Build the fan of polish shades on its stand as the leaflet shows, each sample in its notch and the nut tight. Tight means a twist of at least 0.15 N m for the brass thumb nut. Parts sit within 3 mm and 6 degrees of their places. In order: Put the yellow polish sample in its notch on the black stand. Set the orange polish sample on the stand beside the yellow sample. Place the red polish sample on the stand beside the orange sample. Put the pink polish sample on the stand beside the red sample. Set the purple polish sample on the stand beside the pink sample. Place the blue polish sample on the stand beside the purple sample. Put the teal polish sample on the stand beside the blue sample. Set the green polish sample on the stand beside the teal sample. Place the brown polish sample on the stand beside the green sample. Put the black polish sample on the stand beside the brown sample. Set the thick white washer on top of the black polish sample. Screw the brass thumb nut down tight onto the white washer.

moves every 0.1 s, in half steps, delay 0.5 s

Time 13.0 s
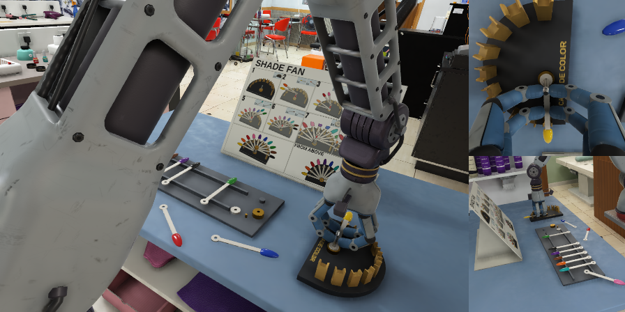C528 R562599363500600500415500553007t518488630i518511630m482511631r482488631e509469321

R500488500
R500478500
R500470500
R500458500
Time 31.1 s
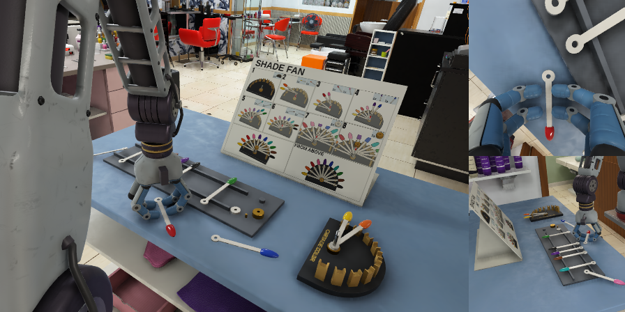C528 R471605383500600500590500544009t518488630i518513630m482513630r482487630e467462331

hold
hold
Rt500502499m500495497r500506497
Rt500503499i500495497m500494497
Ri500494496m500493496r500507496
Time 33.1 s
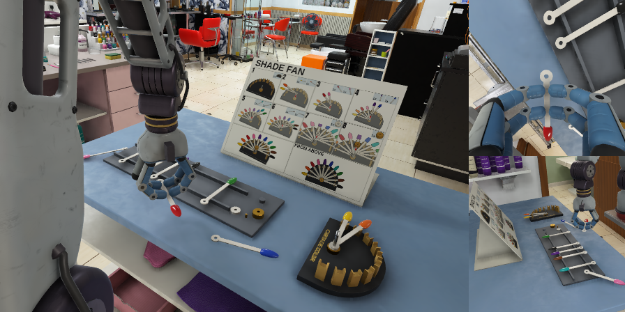C528 R478587381500600500585500553003t518491630i518510630m482510630r482490630e468456316

R635496468500442497500t500512492i500481488m500481487r500519487
R634498467499442498500t500512491i500481487m500480486r500520486
R634498467499442498500i500480486m500479486
R634498467500442497500
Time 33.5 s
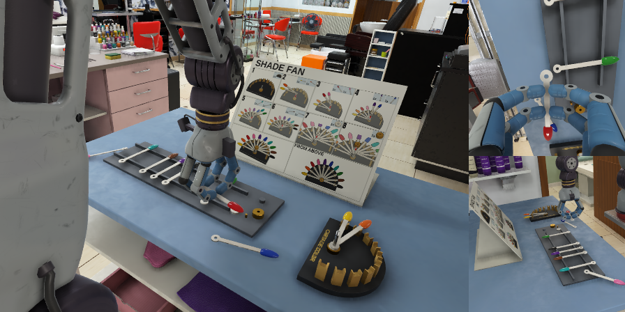C528 R504585374499600500558500582003t518491630i518510630m482510630r482490631e476456312

R631496469500444497500
R622498471499448498500t500513490m500479485r500521485
R608500473499454498500
R589506478500462497500
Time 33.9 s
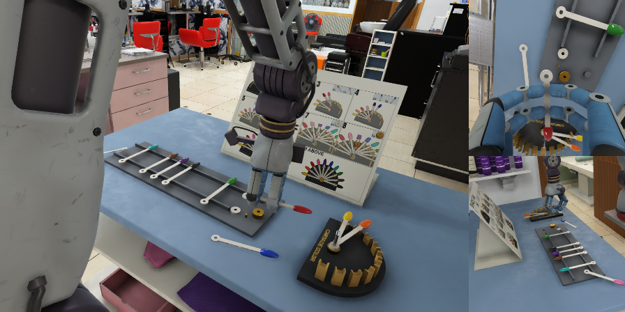C528 R532584367499600500520500598003t518491630i518510630m482510630r482490631e487458313

R565512485500472497500
R539520491499484498500
R517518496499492498500
R506512501
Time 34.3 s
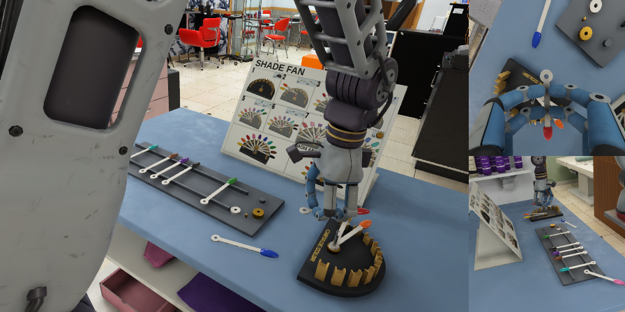C528 R557584361499600500483499598003t518491630i518510630m482510631r482490631e500462314

hold
hold
hold
hold
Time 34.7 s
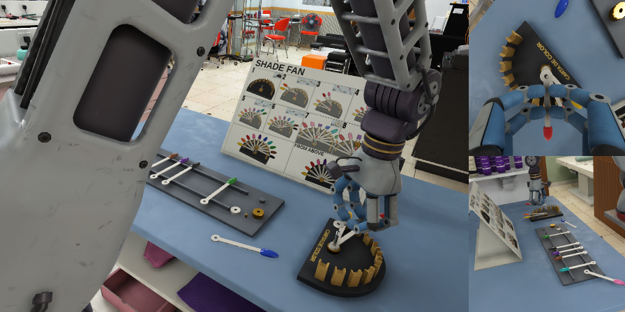C528 R567587359499600500469500595003t518491630i518510630m482510631r482490631e506466315

R500504500
R500508500
R500510500
R500506500
R500506500
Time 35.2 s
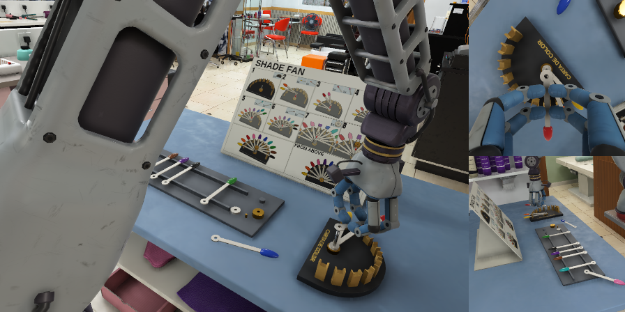C528 R567587359500600500469500595003t518491630i518510630m482510631r482490631e506466316

hold
R500506500
R500506500
R500510500
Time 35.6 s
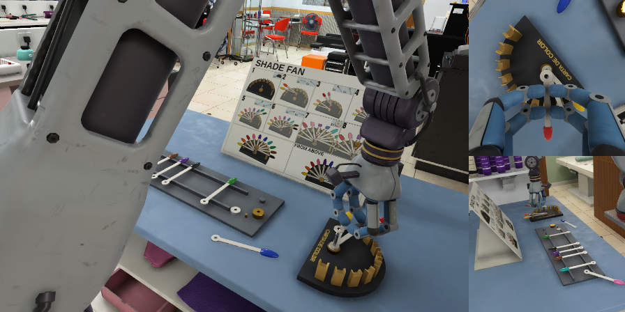C528 R567589359500600500469500595003t518491630i518510630m482510631r482490631e507466316

R499510498
R500510500
R500510500
R500510500
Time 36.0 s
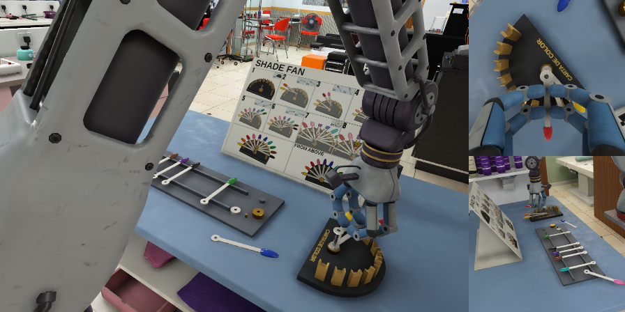C528 R567590359500600500469500595003t518491630i518510630m482510631r482490631e508467317

R500510500
R500510500
R500512500
R500510500
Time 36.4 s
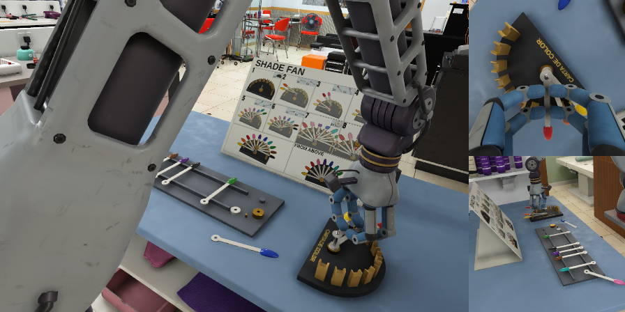C528 R567592359500600500469500595003t518491630i518510630m482510631r482490631e509467317

R500510500
R500508500
R501510502
R500510500
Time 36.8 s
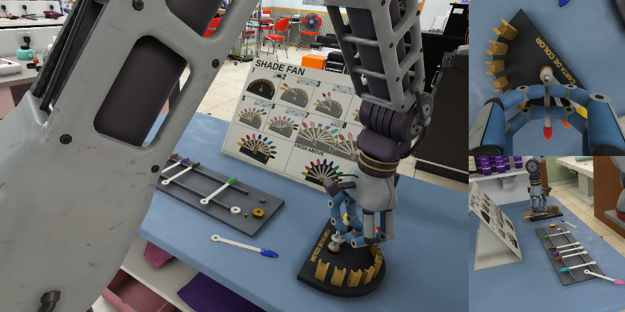C528 R567594359500600500469500595003t518491630i518510630m482510631r482490631e510468318

R500510500
R500506500
R500504500
R500502500
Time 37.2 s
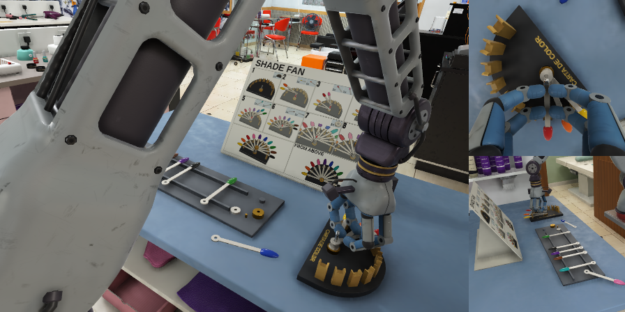C528 R567596359500600500469500595003t518491630i518510630m482510631r482490631e510469319

hold
hold
Rt500508494i500487492m500487492r500513492
Rt500501499i500497499m500497499r500503499
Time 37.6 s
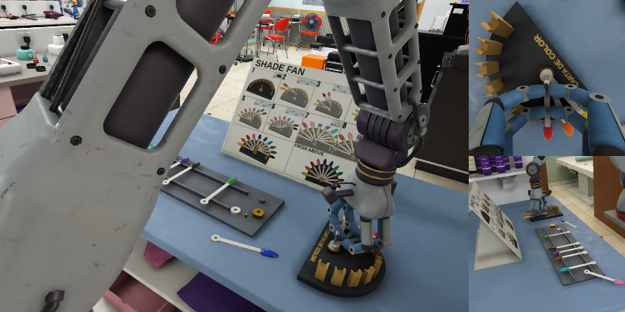C528 R567598359500600500469500595003t518491630i518510630m482510631r482490631e511469319

Rt500499500i500501500m500501500r500499500
hold
Rt500498500i500502500m500502500
Ri500502500m500502500r500498500
Rt500496500i500504500m500504500r500496500
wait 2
Ri500501500
R500498500
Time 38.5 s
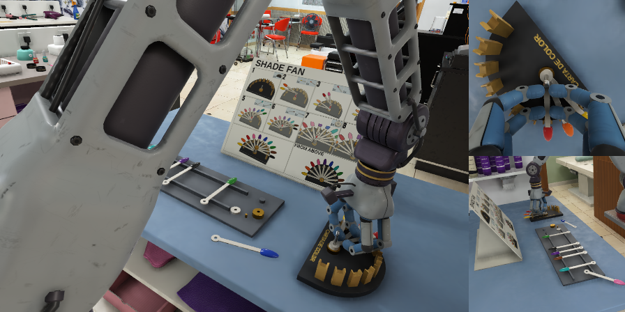C528 R567598359500600500469500595006t518489630i518511630m482512631r482489631e511469319

R500492500
R500486500
R500476500
R500468500
R500460500
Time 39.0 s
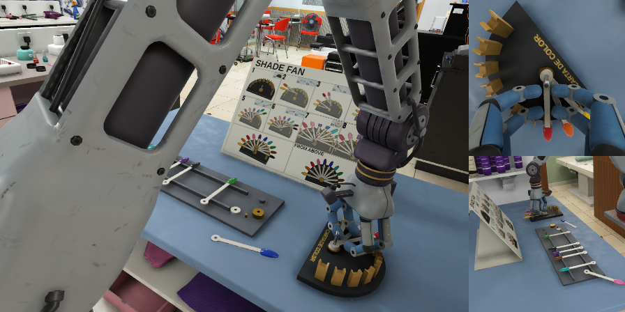C528 R567598359500600500469500595013t518486630i518515630m482514630r482487630e511469319

R494458502500496500500t500500501
R482456510499490498500
R463460521499478498500
R434478537497460497500
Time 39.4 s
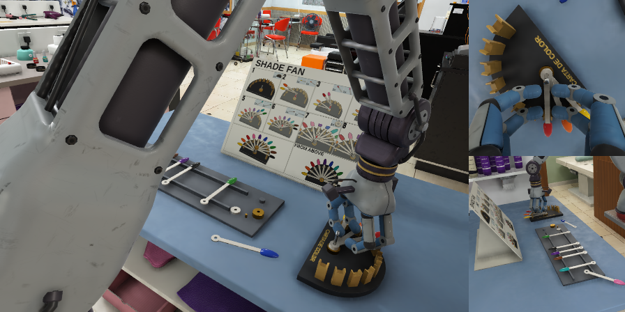C528 R567594359500600500469500595013t518486630i518515630m482515630r482486630e509468318

R410492549496446498500
R392502561495436497500
R385504565495430497500
R380504569495428497500
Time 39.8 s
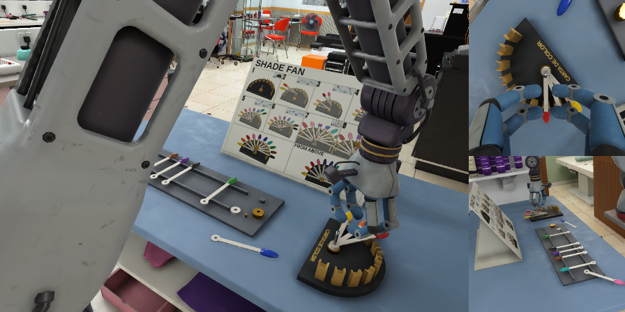C528 R565585360501600500464501593013t518486631i518515630m482515630r482486630e503464315

R380504566493428498500
R379506567492428499500
R379506567492428499500
R380504569493428501500
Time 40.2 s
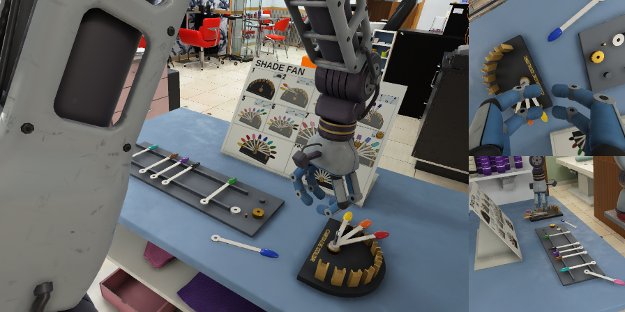C528 R545584371504600497430505571013t518486631i518515630m482515630r482486630e492461318

R382504567491428502500
R382506567490430501500
R380506569490430501500
R379504567488428502500
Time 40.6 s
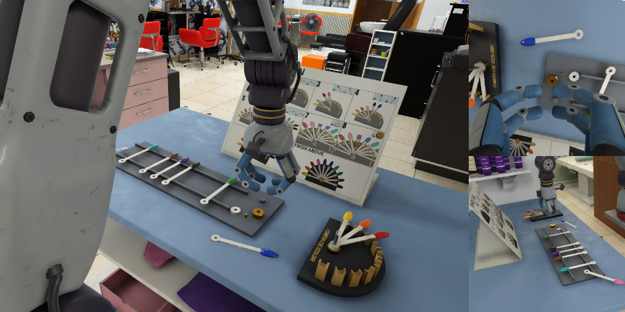C528 R520585385508600495404509526013t518486631i518515630m482515630r482486630e481461324

R380504566487428503500
R382504567487430503500
R382506567487430503500
R379506567487430503500
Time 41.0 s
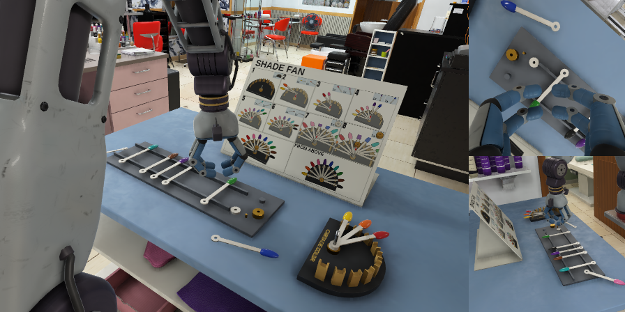C528 R495586399512599493404510474013t518486631i518515630m482515630r482486630e472464333

R379504567485430504500
R380504569485430504500
R385506565485432504500
R392506561485436504500
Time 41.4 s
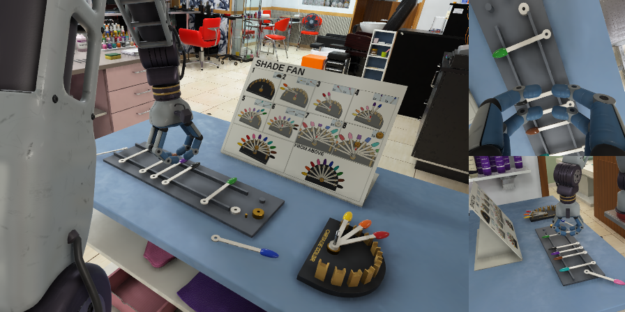C528 R470586413516598490430504429013t518486631i518515630m482515630r482486630e460470344

R404508554487446503500
R422512544490460503500
R443518532493472504500
R468524518496480501500
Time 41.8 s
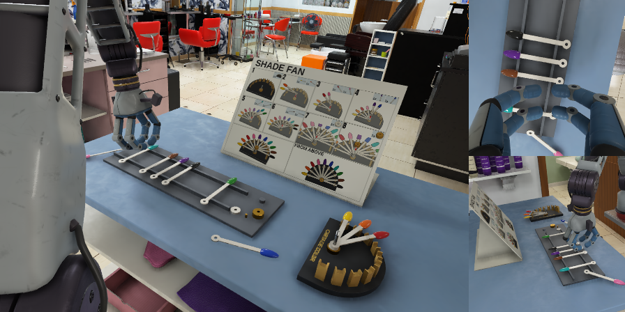C528 R445587427519597488474494404013t518486631i518515630m482515630r482486630e448480355

R486522509498486501500
R497512503
hold
R502500499500500500500
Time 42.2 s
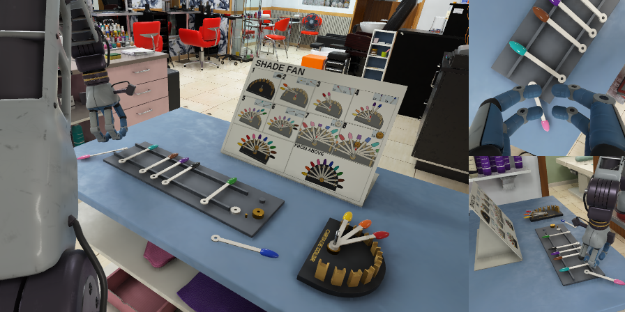C528 R426589437522597486509484402013t518486631i518515630m482515630r482486630e438491364

hold
R501504502500502500500
R503512503503508500500
R507522505503512500500
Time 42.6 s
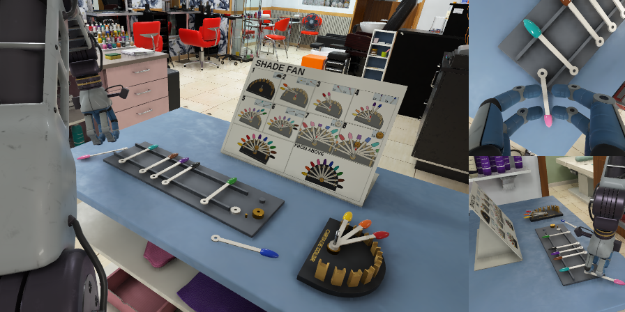C528 R423593439522597487517483403013t518486631i518515630m482515630r482486630e437494365

R508526501501508502500
R506526501
R504520499
R504518499500496500500
R503512497498488501500
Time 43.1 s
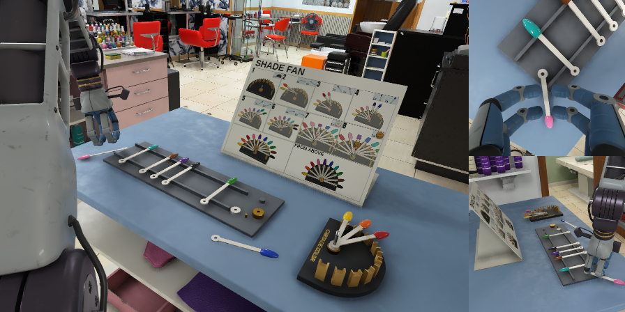C528 R424594439522597487514484402013t518486631i518515630m482515630r482486630e437494366

R502508499497484503500
hold
R500500500500496500500
hold
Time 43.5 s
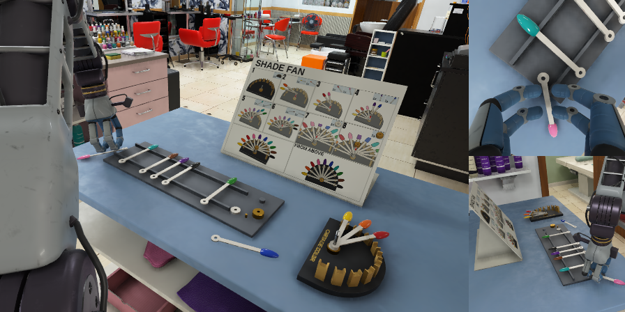C528 R425599440521597486512484402013t518486631i518515630m482515630r482486630e437496367

R500500500
Rt500503500i500498500m500497500r500503500
Rt500505500i500495500m500495500r500505500
Rt500505500
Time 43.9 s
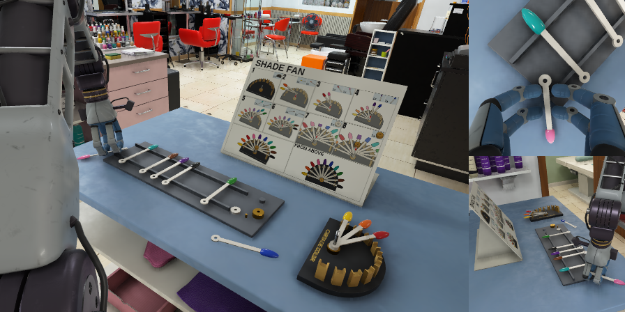C528 R426601439521597487520483403013t518486631i518515630m482515630r482486630e437496367

Rt500504500i500495500m500495500r500505500
Rt500504500i500495500m500495500r500505500
Rt500500499i500498499m500498499r500502499
Rt500506495i500490494m500491494r500510493
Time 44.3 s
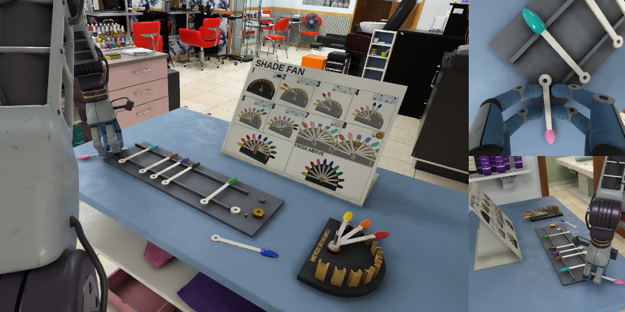C528 R426601439521597487520483404009t518488631i518513630m482513631r482488630e437496367

Rt500511490i500483488m500483488r500518486
Rt500512491i500481486m500481486r500522483
Rm500483490
Rm500486493
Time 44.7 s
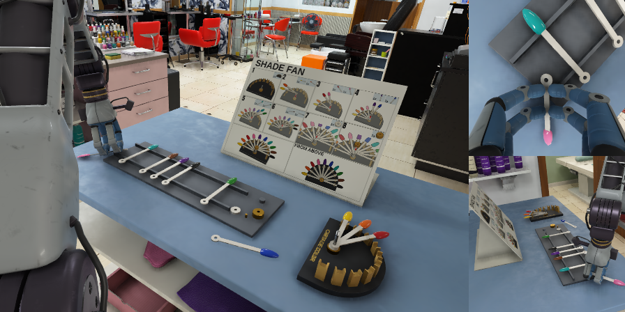C528 R426601439521597487520483404003t518491632i518509631m482509631r482490632e437496367

Ri500483487
hold
R500496500500504500500
R500490500502512499500
